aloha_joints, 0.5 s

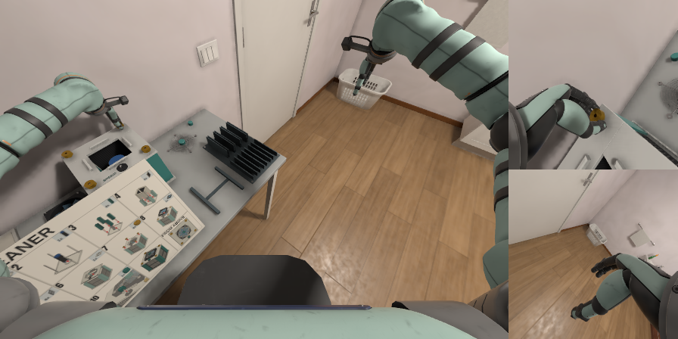R joints 79 59 -55 79 90 -108 99, 620 -321 325, -3 0 -100, 84 -54 -3, 69, tips 12 -2 104, 18 80 105, 3 80 105. L joints 56 68 -49 72 73 -78 80, 596 488 192, -1 0 -100, -80 -61 1, 17, tips 13 -25 104, 18 -56 105, 3 -55 104. Torso joints 307. Base. Head 0 52. Camera 102 1 621, 57 0 -82, 0 -100 0
[0.971, 1.190, -0.856, 1.262, 1.281, -1.363, 1.397, 0.22, 0.013, -0.025, 0.104, 0.018, -0.056, 0.105, 0.003, -0.055, 0.104, 1.376, 1.031, -0.957, 1.371, 1.566, -1.878, 1.730, 0.85, 0.012, -0.002, 0.104, 0.018, 0.080, 0.105, 0.003, 0.080, 0.105, 0.307, 0.000, 0.000, 0.000, -0.001, 0.899]

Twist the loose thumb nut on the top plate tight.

[0.906, 1.135, -0.616, 0.925, 1.938, -1.209, -0.214, 0.03, 0.014, -0.043, 0.097, 0.017, -0.043, 0.101, 0.003, -0.050, 0.103, 1.376, 1.029, -0.957, 1.367, 1.564, -1.877, 1.728, 0.85, 0.012, -0.002, 0.104, 0.018, 0.080, 0.105, 0.003, 0.080, 0.105, 0.307, 0.000, 0.000, 0.000, -0.001, 0.897]
